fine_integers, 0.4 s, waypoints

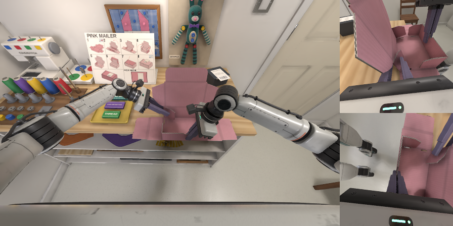R 402 -85 47, 0 31 -95, 100 -1 0, 3. L 551 16 44, -5 -81 -59, -100 0 9, 26. Base. Head 0 52. Camera 145 0 551, 61 0 -79, 0 -100 0
40209,-8504,4659,-20632,-20464,-3249,271,55137,1590,4421,16672,-15962,7592,2600,0,0,0,-2,9089

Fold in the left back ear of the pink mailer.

40178,-8491,4669,-20565,-20479,-3243,25,54802,1465,4342,16658,-16025,7679,1595,-14,3,-1,-7,9087
